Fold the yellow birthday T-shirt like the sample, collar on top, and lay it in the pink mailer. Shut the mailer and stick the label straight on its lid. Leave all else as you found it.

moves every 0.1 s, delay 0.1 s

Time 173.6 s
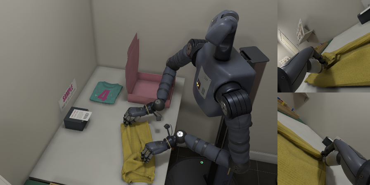C540 R485811553444582487421442482000t516539625i522551626m506550626r487547622l472549609e559760636 L510809490446582481577557528000t513458624i521452625m506451625r487453621l473451610e621780458

L503503500500501500500
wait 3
Lt508460477
Rt504532483i497483492m499493495r500505500l499504501 Lt506470484i498512494m498507495r500495501l498496500
Rt501508495i499503499m498508499r500510500l499514501 Lt503494496i500496499m498493499r499485501l497484501
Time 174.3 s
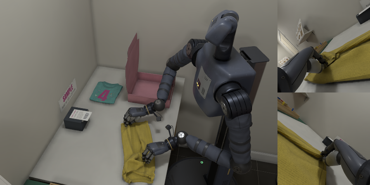C540 R485812553444582487420442482000t516539625i522551626m506550626r487547622l472549609e559760636 L510810490446582481577557527000t513458624i521452625m506451625r487453621l473451610e621780457

R500501500t499488500i500515500m499517500r499520500l500520500 Lt503515500i501482500m499486500r499482501l499477501
Rt499482500i498519500m500516500r500515500l500517500 Lt505521501i502482501m500481501r500483500l501485500
Rt500480501i498516499m500514500r501509499l501508499 Lt504522502i502481500m500485501r501491499
Rt500489500i498507499m500506499r501506500l501504499 Lt501509500i501493500m500493500r501495499l501497499
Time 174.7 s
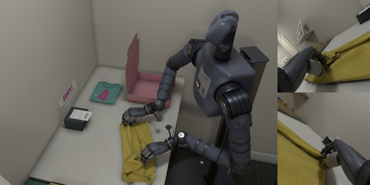C540 R485812553444581487421442482020t515531624i522567626m504565625r487565622l471569610e559760636 L510810490446582481577557527023t515472624i520434626m504434625r486433622l472430610e621780457

Rt500491501i499500500m500502500 Lt500501500
Lt499499500i500502500
Rt500492502l500501500 L500500500
Rt500491502
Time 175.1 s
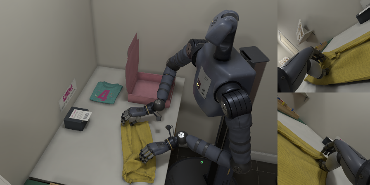C540 R485811553443581487421442482027t515527624i521569626m504569625r488570622l472572609e559760636 L511810490446582481577557527030t515476624i521431625m504430625r487430621l472428610e621780457

hold
Rt500490502
R501502501 L500500500
R503499501500500499500t500490502 L503496501
R506494502501499498500t499490501e497493506 L506491502500501499500
R510485503501497497500 L509484502501503498500
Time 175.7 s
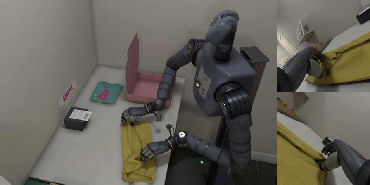C540 R486810553445582487420443481033t515521625i521569626m504569625r488570622l472572609e558759637 L512808490446582481578557527030t515476624i521431625m504430625r487430621l472428610e622780457

R513477503501496496500 L511477502501505497500
R512475500501494495500t500504500 L507476498501509495500e500494477
R510477497501492495500t501507499 L501478494502514494500
R508481493501491494500 L496481490502516494500
